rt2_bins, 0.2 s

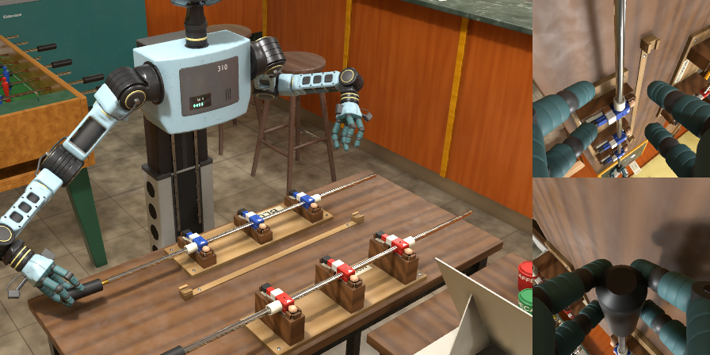R 336 -553 897, 60 53 -60, -71 0 -71, 11, tips 19 -13 129, 19 14 130, -19 21 131, -19 -20 131. L 265 407 1002, 50 -49 -71, 82 0 57, 37, tips 19 27 132, 19 -27 131, -19 -27 131, -19 27 131. Base. Camera 1645 -957 1922, -70 53 -48, 60 80 0

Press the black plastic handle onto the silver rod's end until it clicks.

0 128 135 128 128 128 128 255 128 131 126 128 125 124 128 124 122 128 132 122 128 127 128 128 128 128 170 128 128 128 128 128 128 128 128 128 128 128 128 128 128 128
